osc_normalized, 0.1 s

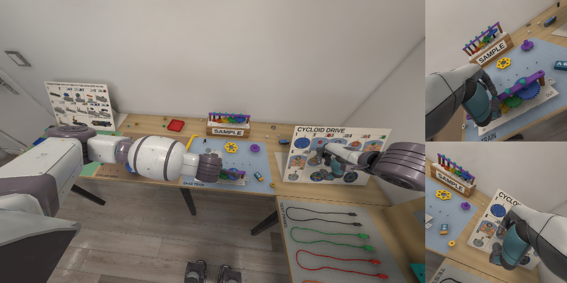R 465 -366 213, 0 0 -100, 100 1 0, 11, tips 24 36 133, 26 80 135, 9 54 93. L 476 46 70, 0 0 -100, -100 -4 0, 0, tips 24 -44 133, 28 -72 136, 9 -56 79. Base. Head 9 50. Camera 126 12 708, 64 10 -76, 15 -99 0

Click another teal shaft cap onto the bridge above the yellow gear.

[0.000, 0.000, 0.000, 0.000, 0.000, 0.000, 0.82, 0.000, 0.000, 0.000, 0.000, 0.000, 0.000, 0.000, 0.000, 0.000, 0.002, 0.001, -0.012, 0.000, 0.000, 0.000, 1.00, 0.000, 0.000, 0.000, 0.000, 0.000, 0.000, 0.000, 0.000, 0.000, 0.000, 0.000, 0.000, 0.000, 0.000]
